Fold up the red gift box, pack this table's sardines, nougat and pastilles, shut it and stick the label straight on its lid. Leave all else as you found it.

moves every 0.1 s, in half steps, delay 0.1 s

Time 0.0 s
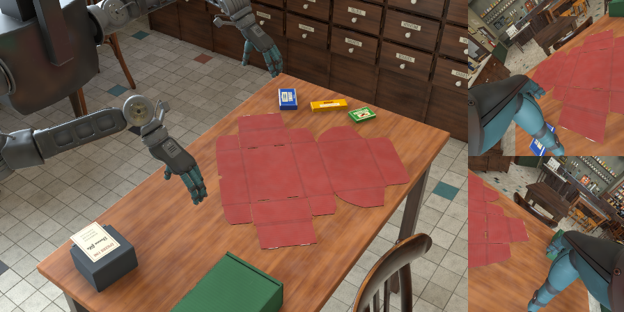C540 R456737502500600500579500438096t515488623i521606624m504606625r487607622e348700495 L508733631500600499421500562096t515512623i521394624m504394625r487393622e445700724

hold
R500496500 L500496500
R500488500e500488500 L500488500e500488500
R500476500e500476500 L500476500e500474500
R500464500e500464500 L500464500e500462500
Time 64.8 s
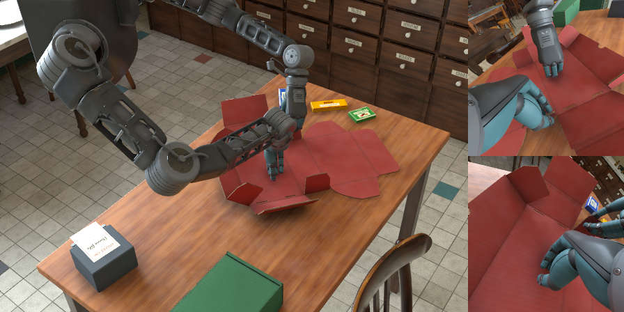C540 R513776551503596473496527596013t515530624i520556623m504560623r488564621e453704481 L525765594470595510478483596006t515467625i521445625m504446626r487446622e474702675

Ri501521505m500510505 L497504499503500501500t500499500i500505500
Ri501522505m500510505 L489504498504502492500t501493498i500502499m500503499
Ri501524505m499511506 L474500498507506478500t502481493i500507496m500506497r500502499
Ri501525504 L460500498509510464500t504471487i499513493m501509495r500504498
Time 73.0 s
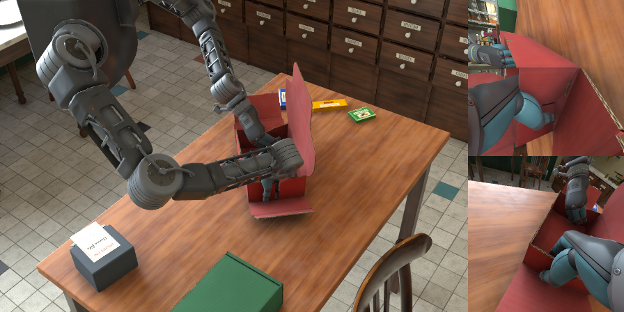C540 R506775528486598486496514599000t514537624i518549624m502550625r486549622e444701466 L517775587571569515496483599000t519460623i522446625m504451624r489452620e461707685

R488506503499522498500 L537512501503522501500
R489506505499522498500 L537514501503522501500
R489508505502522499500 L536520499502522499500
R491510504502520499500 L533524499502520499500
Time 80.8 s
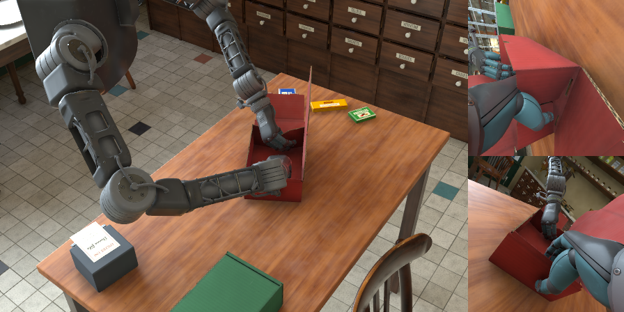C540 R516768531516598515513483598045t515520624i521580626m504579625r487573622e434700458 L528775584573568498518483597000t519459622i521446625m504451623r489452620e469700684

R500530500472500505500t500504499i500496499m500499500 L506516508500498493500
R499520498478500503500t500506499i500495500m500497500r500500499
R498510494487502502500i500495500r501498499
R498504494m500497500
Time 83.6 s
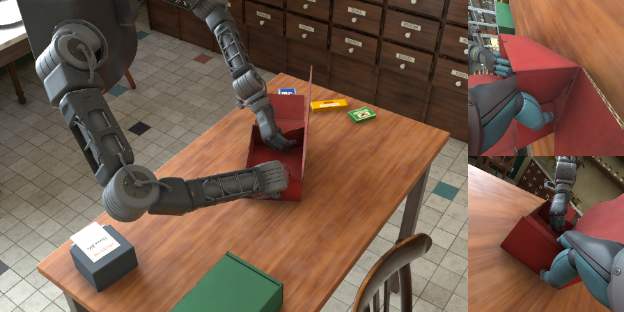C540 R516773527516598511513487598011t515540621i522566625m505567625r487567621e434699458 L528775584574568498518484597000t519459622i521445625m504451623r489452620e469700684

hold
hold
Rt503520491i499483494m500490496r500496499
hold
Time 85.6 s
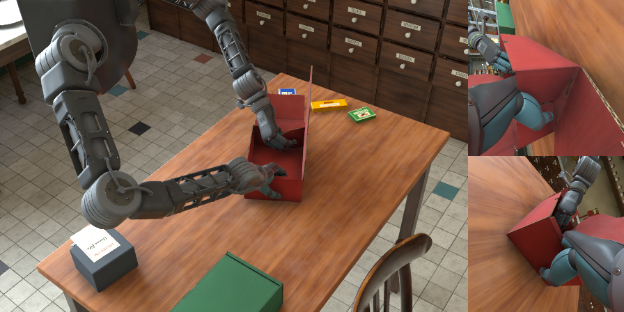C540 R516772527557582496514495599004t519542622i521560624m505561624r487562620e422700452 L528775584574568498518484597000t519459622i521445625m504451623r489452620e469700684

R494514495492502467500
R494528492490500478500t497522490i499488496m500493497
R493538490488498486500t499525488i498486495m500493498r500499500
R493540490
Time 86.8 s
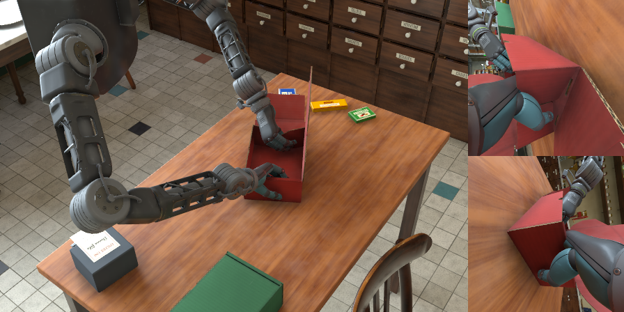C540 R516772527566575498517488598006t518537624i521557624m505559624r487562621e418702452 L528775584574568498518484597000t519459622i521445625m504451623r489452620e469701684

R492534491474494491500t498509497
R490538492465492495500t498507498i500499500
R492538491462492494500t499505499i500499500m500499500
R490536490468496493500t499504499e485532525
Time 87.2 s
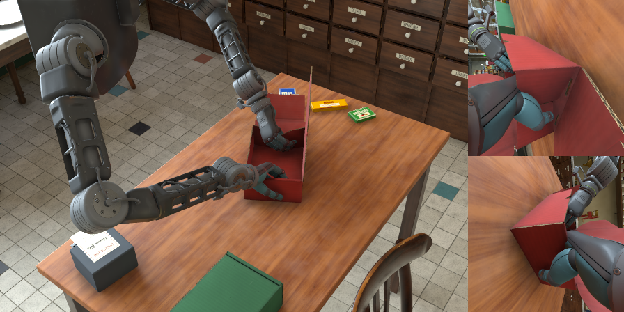C540 R517773527565575485514508599006t517540623i521561625m504561625r487562621e417708457 L528775584574568498518484597000t519459622i521445625m504451623r489452620e469701684

R492538488478498493500t499504499i500497499e483528521
R491540487490498492500
R493542486499498491500
hold
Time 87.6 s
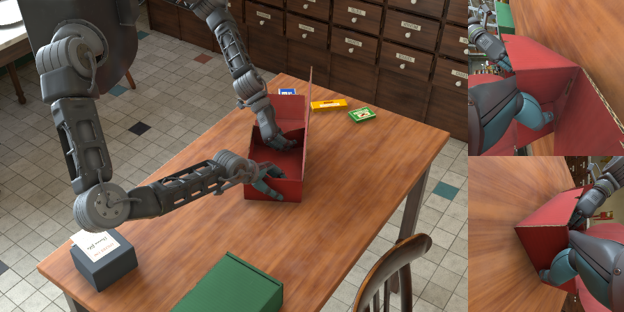C540 R517773527565574481514514598007t516539624i521560625m504560625r487562621e416710459 L528775584574568498518484597000t519459622i521445625m504451624r489452620e469701684

R491542484
hold
hold
R490520485t500502499i500499500 L504506509t500487495i499509497m500503499
R491500487498498494500t501500500i500499500 L501496509501500497500t499500500i500501500m500501500
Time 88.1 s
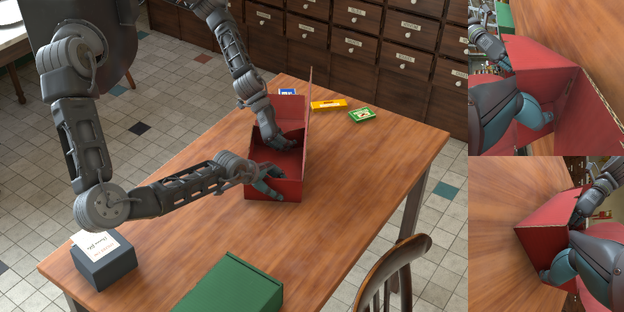C540 R516773527564574480514514598007t515539623i521561625m504560625r487562621e416710459 L528774584574568498518483597000t519458622i521445625m504450624r489452620e469700684

R492494496506500513500t500497500i500501500m500502500r500502500 L496478508496494515500t500502500i500498500m500498500r500498500
R496494508515502533500t500496500i500504500m500504500r500505500 L489460505489490537500t500504500i500496500m500497499r500495500
R504494517517502542500t499487500i500511500m500511500r500510500 L492442506488490547500t499505500i500493500m500491500r500489501
R504496519516502545500t500476500i500520500m500514500r500518500 L496438508494494548500t497508501i500495500m500490500r499489501
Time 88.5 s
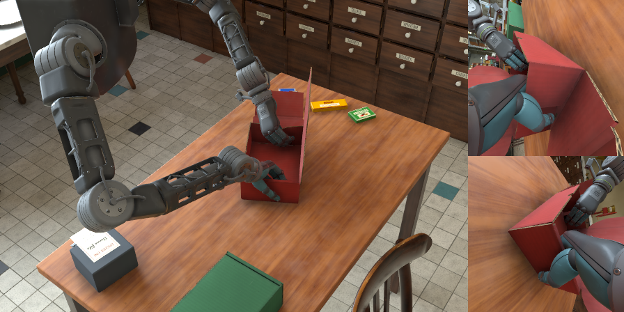C540 R515772528547587485514510598017t515533624i521566625m504565625r487567621e423707458 L526767585557582498515492599005t519463622i521441625m504446624r489447620e474691687

R497502517513504544500i500514500m500515500r500514500 L494438509498496550500m500492501r499491501
R495508513509504545500t500487500i500508500 L496434512497498548500t498503501e525440505
R497514514507502542500t500496500 L500432522497498546500t499500501m500499501e507464510
R499522513504502531500 L508444550495500535500t499499501
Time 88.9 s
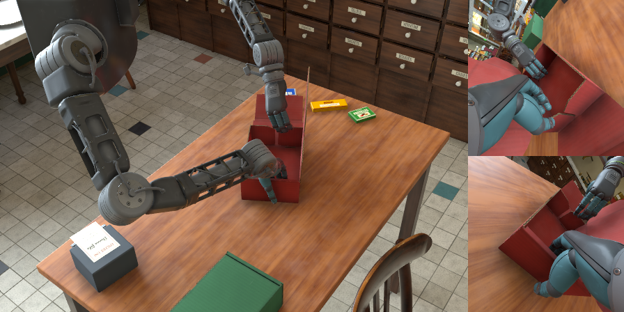C540 R513774531517598491514507599052t515513624i521580625m504580625r487580621e432707463 L524754588527596497514499599016t516469624i521438625m504438625r488438621e479678689

R500528510502500518500 L516456579489502522500i500499500
R497524507 L517470600486502515500
L519476606488500511500
Rt499502501i500503501 L519476606487500509500
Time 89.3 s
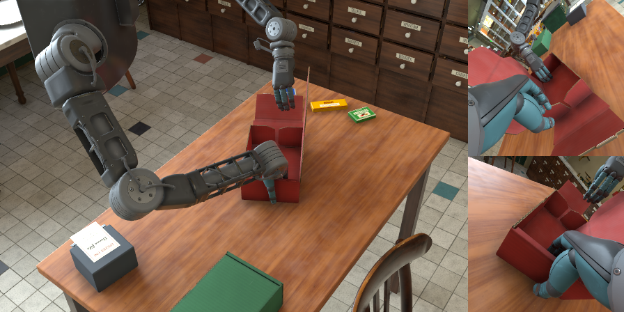C540 R513775532510599493514505599052t516512624i521578625m504580625r487581621e435707465 L527746606516598488514510599016t515468625i521438625m504438625r488438621e470675699

Ri500504501 L521482605487500509500
L518510600483502507500
Rt499503500i501505500 L514542587480502506500
L508574560482500505500e497526495
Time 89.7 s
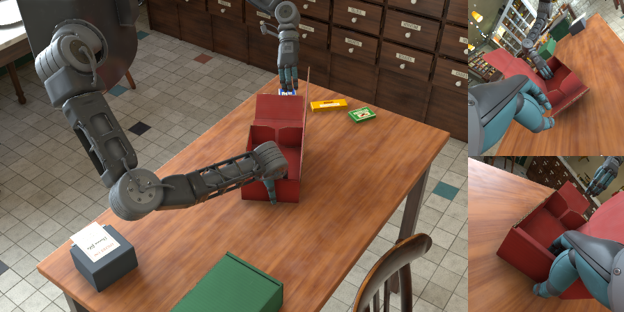C540 R513775532510599494514505599052t515512625i521578625m504580625r487581621e435708465 L531747626511596476514522596016t515468625i521437625m504438625r488438621e462675704

Rt499503500i501505501 L503590529488500504500e509536482
R495522503i501506501 L501596504
Rt498503500 L496594488
L493576466
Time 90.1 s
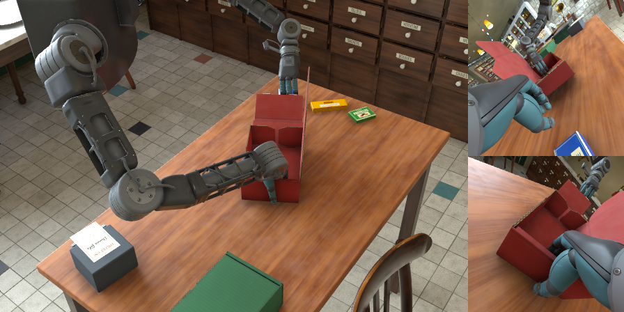C540 R514775532510599494514505599051t515513625i521579625m504580625r487581621e434708465 L532767628509595471513528595015t515468625i521437625m504438625r488438621e465684699

Ri500506501 L490554451499500498500
Ri500507501 L489530445497500499500
L491512448493500500500
Rt500501500i501507501 L490496454482500502500
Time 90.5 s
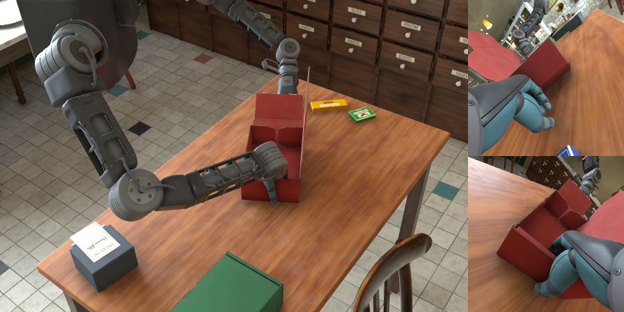C540 R513775532510599494514505599050t514514625i521579625m504580625r487581621e434708465 L530774617509594468513531594015t515468624i521437625m504438625r488438621e467691694

Ri501508501 L489488456472500505500t500501500
L489482456469500504500
L490478454473500504500e488536482
Ri501509501 L490480454478500503500e485538481
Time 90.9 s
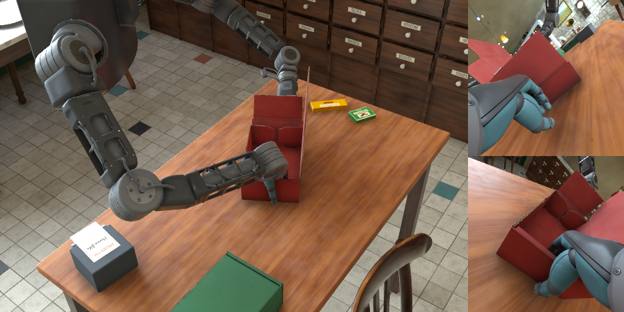C540 R514775532510599494514504599050t515514625i521579625m504580625r487581621e434708465 L528771606507586450512549586016t515469624i521437625m504438625r488438621e465698690

L491484455482500502500e486536480
Rt500500499 L494490473m500499500
Ri501510500 L497496492
L501500504500500500500m499498500
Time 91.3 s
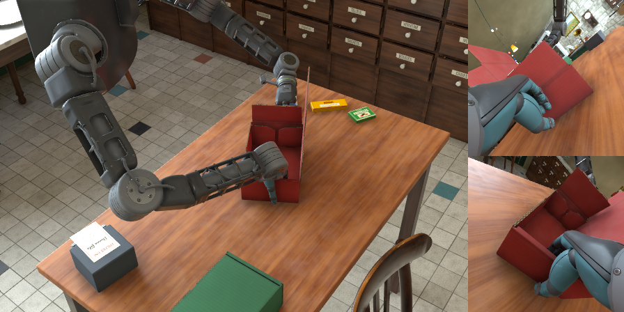C540 R514775532510599494514504599050t515514624i521578625m504580625r487581621e434708465 L527768599506582443512556582016t515469624i521437625m504438625r488438621e463702688

Ri500511500
hold
Rt501500501i500512501 Lm500499501
hold
L498500504
Ri501513500 L496500505
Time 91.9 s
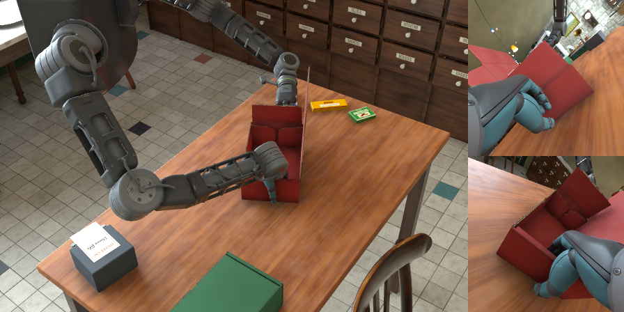C540 R514775532509599494514504599052t515513624i521579625m504580625r487581621e435708465 L527768599506582443512556582016t515469624i521437625m504437626r488438621e464702687

Rt500501500
hold
Ri501513500
Rt499501500 Lm501499500
Ri500514500 L499494516498500501500t500512500i500488501m501486500r500489500
L499478537496500501500t500516500i500484500m501484499r500483500e481500515
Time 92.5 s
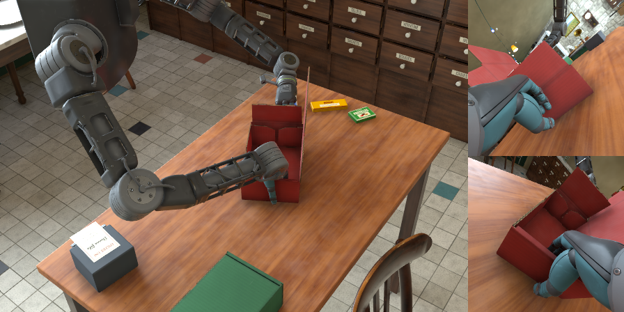C540 R514775532510599494514505599052t515513624i521579625m504580625r487581621e435708465 L527768599506582443512556582017t515469624i521437625m504437626r488437621e463702688

L497464541493500500500m501484499e478498520
Rt500501500 L493460522488502504500m500485499e483500514
L493462490483502504500i500498500m500489499r500498500e486516497
Ri501514501 L493470466481500504500e488530482
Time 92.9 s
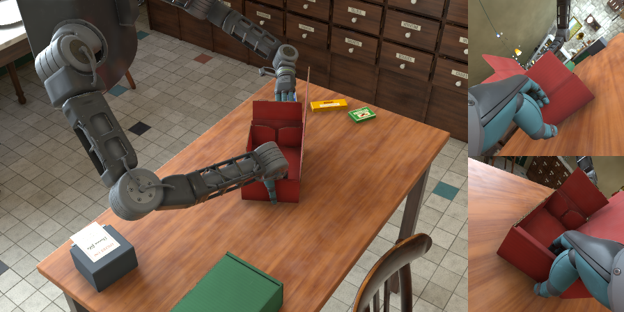C540 R514775532509599494513505599051t515513624i521579625m504580625r487581621e435708465 L526761604504578437511562577049t515484624i521422625m505418624r488421621e459703691

Ri501515501 L489484449481500504500e487542467
L490498444482500502500m499501501e492542460
L489506445493500500500m499506501
Ri500516500 L489508449511500498500m499508501
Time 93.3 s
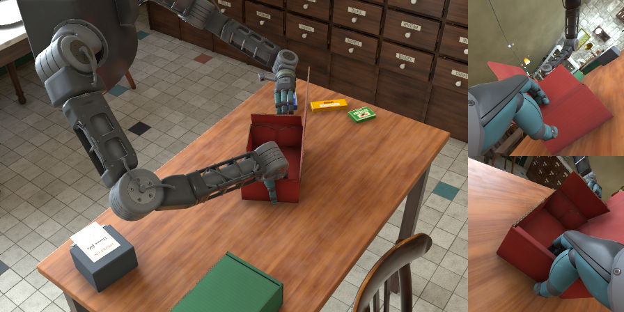C540 R514775532510599494513504599051t515514624i521579626m504580625r487581621e435707465 L525757593503569427510572568051t515485624i521424625m504414624r487421621e457710684

L492510460524500496500i500498501m500506501
L494508477533500495500
Ri500516499 L496510491535500495500
L497514495537498494500
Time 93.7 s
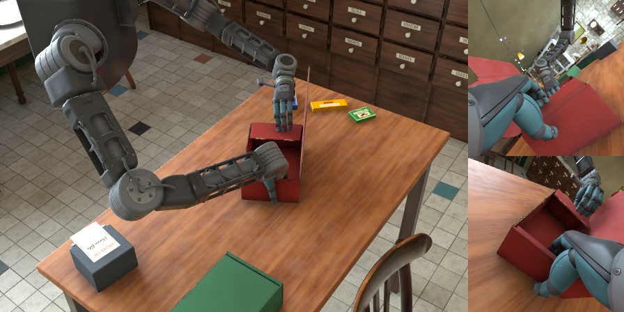C540 R514775532509599494513504599051t515514624i521579626m504580625r487581621e435707465 L524759585505580440512559580049t515486624i521421626m504421625r487421621e461706685

Ri500517499 L496518498537498494500e533464509
L497524502537500494500t500499500e535464505
L499522506528500495500e526474499
hold
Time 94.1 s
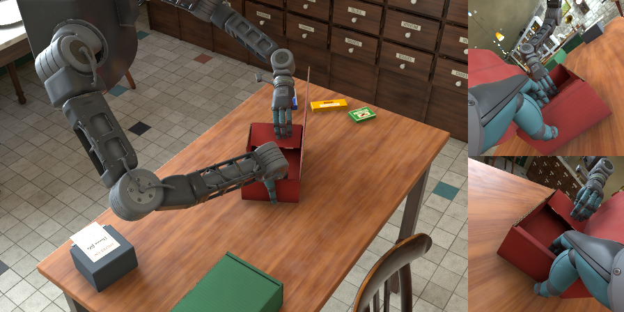C540 R514775532509599494513504599051t515514624i521580625m504580625r487581621e435708465 L523764585508592463514536592049t515485624i521420626m504421625r487421621e468700686

Rt500499500 L500504507504500499500i500502499
hold
hold
Ri500517499 L498516497516500499500t500495500i500500501m500505500r500505500
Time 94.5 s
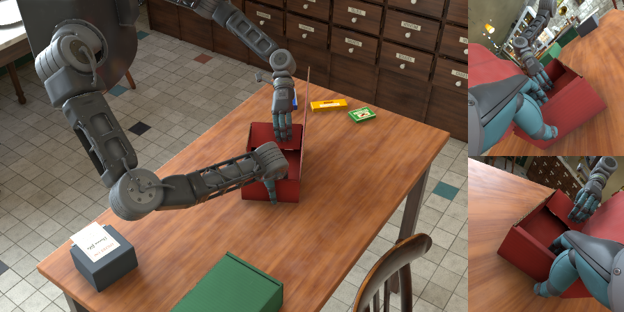C540 R514775532509599494513505599052t515513624i521580625m504580625r487581621e435707465 L524764585509594466514533593048t515485624i521421625m504421625r487421621e468699686

L497530492531500496500i500500501
L500534493537500494500m500501500r500505500
Rt500501500i501517500 L500534500534500493500t501494499i500504499m500501499r500503500
L499528506528500495500t501482496i500510498m500504499
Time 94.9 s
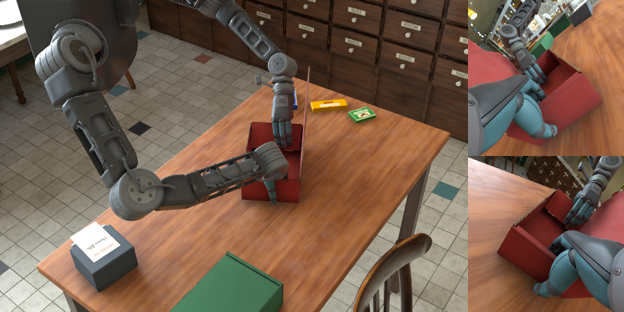C540 R514775532509599494513505599052t515513624i521580625m504580625r487581621e435707465 L524770584511598485515513598044t515482625i521421626m504424625r488426621e474696681

L498520508522500497500t502472492i500516497m500509498
L500510510t503472491i500516497m500508498
L497506507t503474491i499517496m500510497r500504500
L496502505496500501500t503476492i499517496m500510498r500505500
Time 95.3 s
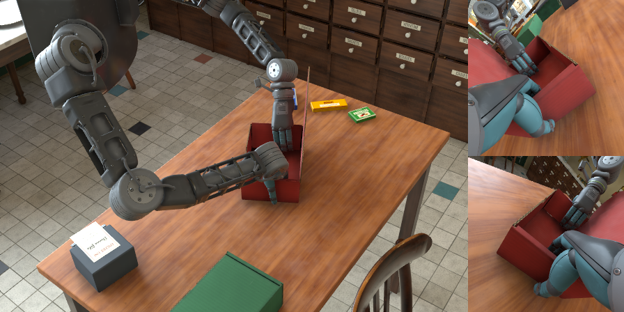C540 R514775532509599494513505599052t515513624i521579625m504580625r487581621e435707465 L524773586513599498515500599025t515470622i521429625m504430624r488427621e476695680

Ri500518500 L496498505488500501500i499517496m500509498r500505500e492500510
L496498505485500503500t503477493m501508499r500504500
L497500507483500504500t503476492i500514496m501508498r500504500
Ri500518500 L497500509485500503500i500515495m501509497r500504500
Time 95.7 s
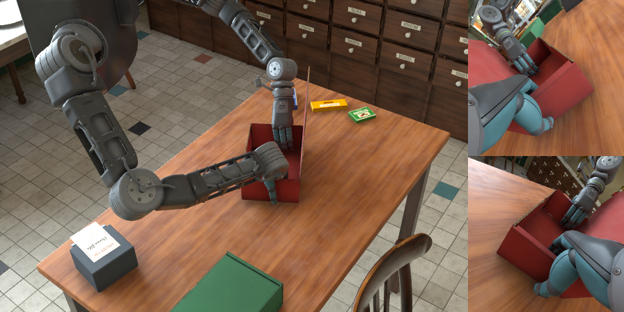C540 R514775532509599494513505599052t515513624i521580625m504580625r487581621e435707465 L524773587513599491514507599016t515466622i521435624m504434624r488434621e474696682

L496498508487500502500t503477491i500516495m500510497r500504500
L497498507i499517495m500511497r500505499
Li499516495r501506498
Ri500518499 L496500505
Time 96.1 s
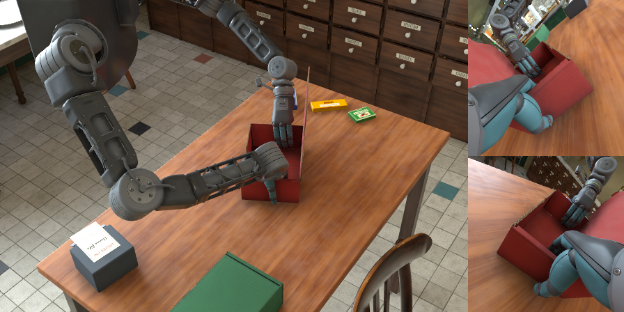C540 R514775532509599494513504599052t515513624i521580626m504580625r487581621e435707465 L524773588512598485514513598010t515463622i521437624m504437625r487437622e473697683

Lt503478492m500510496
Ri500518499
hold
L497500502501500497500
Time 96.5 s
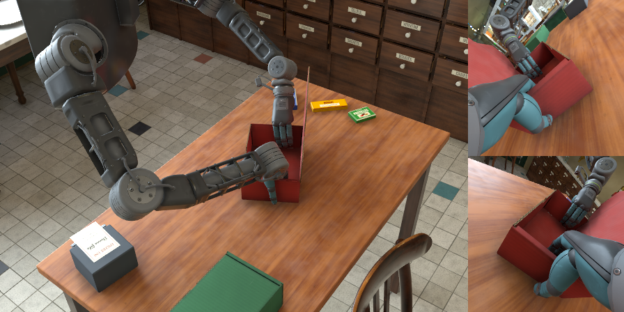C540 R514775532509599494513504599052t515513624i521580626m504580625r487581621e435707465 L524773588512598485514514598009t514462622i521438624m504438625r488437621e472697683

L495500503500498478500
L493500505499496460500
L493500505499496452500
Rt501501500 L495498503499496452500
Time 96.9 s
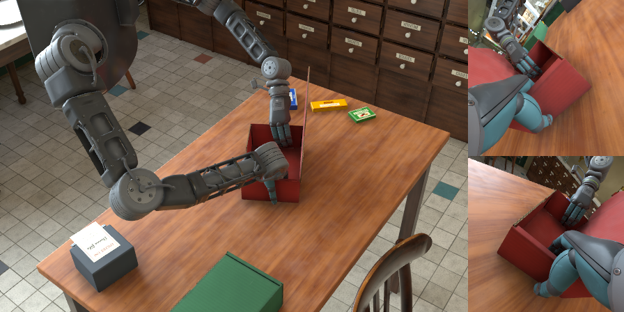C540 R514775532509599494513504599052t515513624i521580626m504580625r487581621e435707465 L524773589530594486515510598008t515462622i521438624m504438625r488438621e469696688

L495498503499496452500e451530521
Ri500518499 L495500503499496452500t504477490i499515495m501512495r500503499
L496506505499496460500
Ri501514498r500499500 L497516507501498466500t501474489m500509496
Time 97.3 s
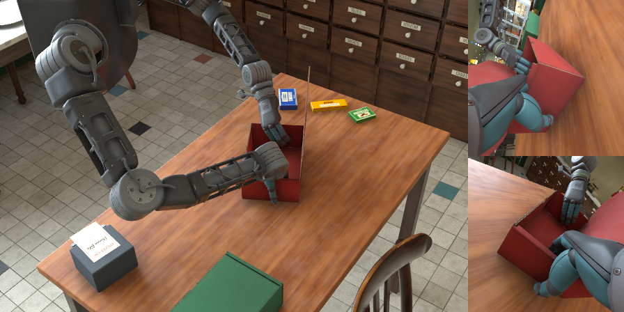C540 R514775532510599495513504599055t516514624i520588626m504580625r487581621e435708465 L525772589558580487515506599007t518464623i521442624m505442624r488440620e459703691

Rt500506500i501498500m500499500r500498500 L496528508503500476500t498472488i500509497
Rt500508499i500492500m500498500 L494540509507500485500t498471487i500510496m500505498
L494542509506502488500
Ri500492501
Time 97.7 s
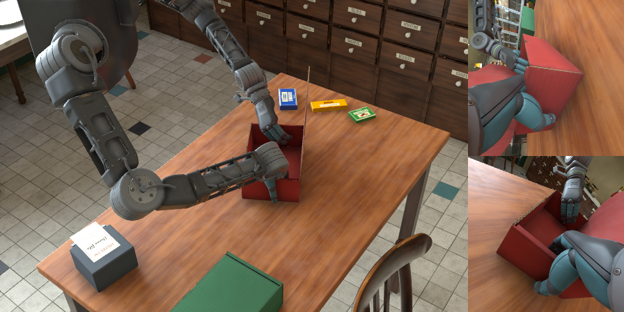C540 R514775533510599495513504599052t516518624i521590625m504579625r487579621e434708465 L525772589564576490513502599004t520463623i521445623m504444623r488441620e456706690

hold
hold
L494536509489502488500t499475488i499509496m500504498
R490522500491502501500 L494534509480502489500t498481492i499506498m500503499r500499501
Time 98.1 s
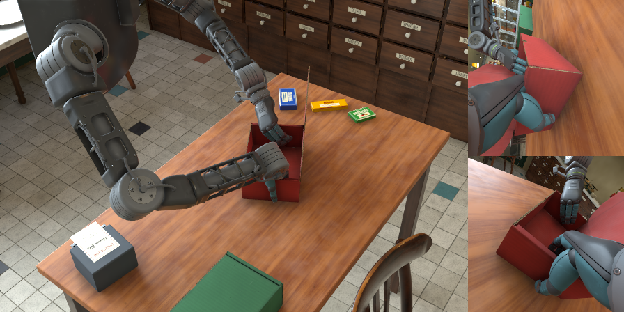C540 R514775533510599496513503599051t516518624i521590625m504578625r487579621e434708465 L525772589564576490514502599004t519463623i521445623m504444623r488441620e456706690

Rt500502500i500493500m500501500 L493534507479502490500t498484494i499503499m500501500
Rt500501500i500494500 L494536509482504491500t498486496i500501500
L495536511499506488500t498487496i500499500m500499500
Rt499500500 L495536511520506484500t498488497i500498501
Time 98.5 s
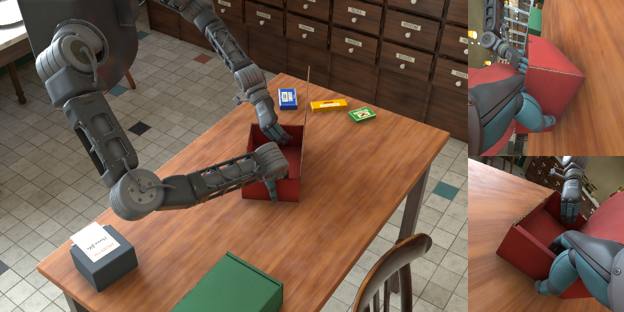C540 R514775533510599495514503599052t516518624i521590625m504579625r487579621e434708465 L525772588563576483511512599007t518467624i521446623m504444623r488440621e455706691

Ri500494501 L496538512531508481500t498489497i500497501m500499501
L495538511534506482500t498491498m500499501
L496536512528504484500t498493498
Rt500503500i500493501 L499536513517502486500r499499500
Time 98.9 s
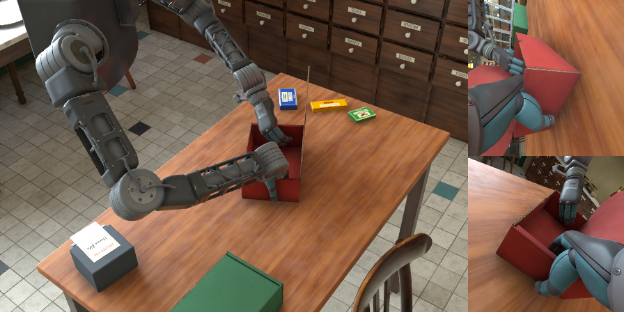C540 R514775533510599495514503599053t515517624i521590625m504579625r487579621e434708465 L525774588566575498514490598007t516464624i521443624m504443624r488440621e456709687

Rt501504500 L497538514t500494498
Rm500499500 L497540514499502491500
L497542514i500499500
hold
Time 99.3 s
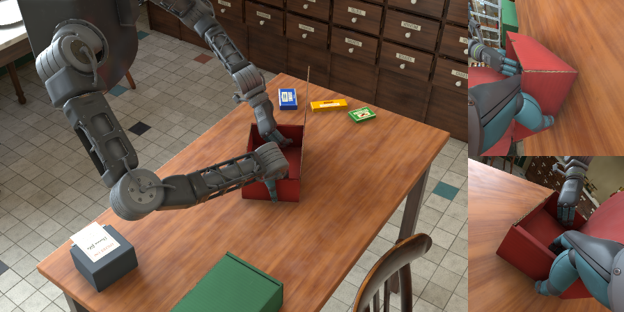C540 R514775533510599495514503599051t515518624i521590625m504579625r487579621e434708465 L525774588567574500515487598008t516465624i521443624m504443624r487439621e456709687

Rt500503500 Li500499500
Rt500502500 L499540516499502488500t500494498
Rm500501500
Rt500501500i500494500
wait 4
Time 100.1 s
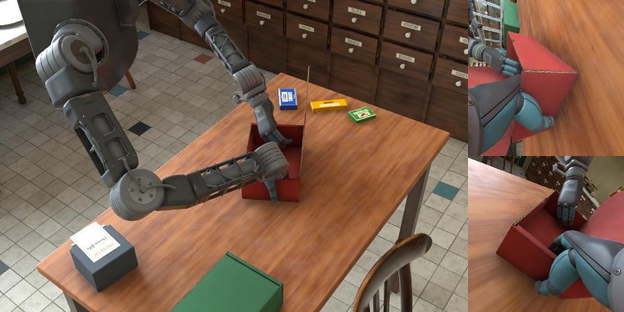C540 R514775533510599495514503599052t515517624i521590625m504579625r487579621e434708465 L525774588566575500515487598009t515466624i521442624m504443624r487439621e456709687

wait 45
R490510500 L499522516t500494499i500499500m500498500r500499501
R490498500 L497502517500500493500t500507502i500488503m499487503r500488503
R490472500494502502500 L492474517496500512500t500525503i500472503m499473503r500473503
R494444502498502504500t500499500i500496500r500502500 L486444515492498535500t500541501i500466502m500462501r500467500e527452525
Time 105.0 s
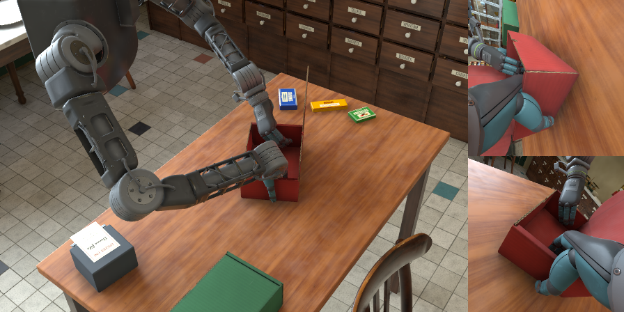C540 R512773532508599493514506599048t515519624i521585625m504579625r487579621e435707464 L523772590563578501514488598028t515473626i521429627m504430627r487427624e457707688

R502420499502502506500t500495500i500496500m500501500 L494418509492498549500i500471499r501475499e540444519
R502412492506502505500 L496412508494496555500t500520497i500483498m500483498r501486498
R491412484508502504500 L499418520493488553500m500493498r500492498
R484420472509506503500 L505434535492474544500m500497499
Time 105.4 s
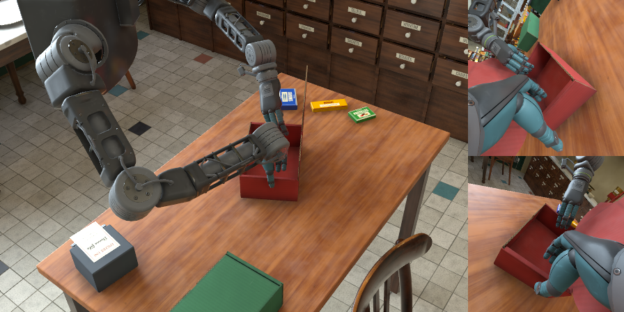C540 R512755531505600497516503599051t515514624i521581625m504580625r487581621e434702459 L521755592531595498511498599091t515506625i521400626m504400626r488401622e464697692

R472442452508512504500 L511464551492458530500
R461464430503518505500 L513490561494448516500
R454478420501522504500 L514506566494442509500
R454480420501522504500 L516508566495442506500
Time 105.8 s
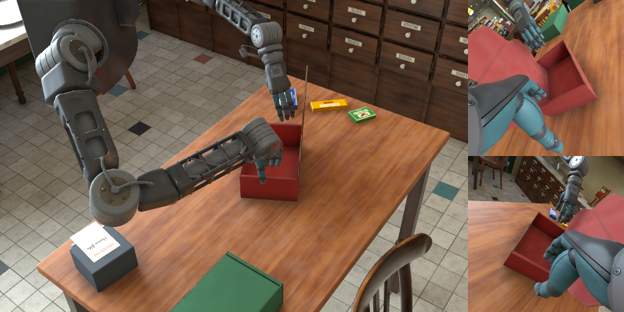C540 R504745518502600499528500596052t515514624i521581625m504580625r487581621e423695449 L523751604516599500476503597093t515507624i521399626m504399625r487398621e459691699

R454480420502522503500 L516508566495442506500
R458480425502520503500 L516506566496440505500
R473488450499512503500 L515506565496440505500
L518506568495442506500
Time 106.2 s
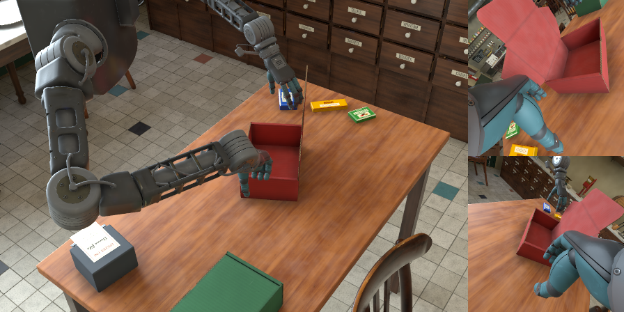C540 R496741504500600500540500592052t515514624i521581625m504580625r487581621e410684441 L526752618511599503438504578093t515507624i521399626m504399625r487398621e452687706

L520506569493442505500
L518506568493440505500
L515506565495440506500
L516506566495440506500
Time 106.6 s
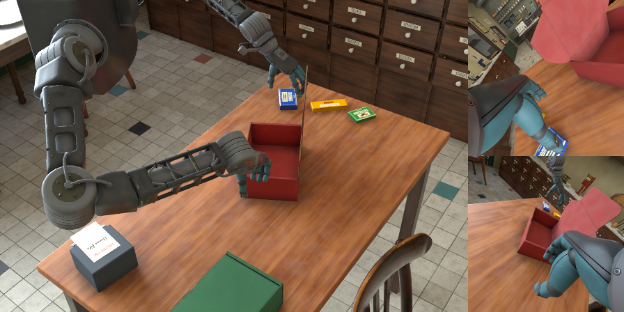C540 R496741504500600500540500592052t515514624i521581625m504580625r487581621e410684441 L529753632505600502411504546093t515507624i521399626m504399625r487398621e447685709

L519506570496442505500
L516514566496444505500
L512542550496456505500e497514495
L507566532498470504500
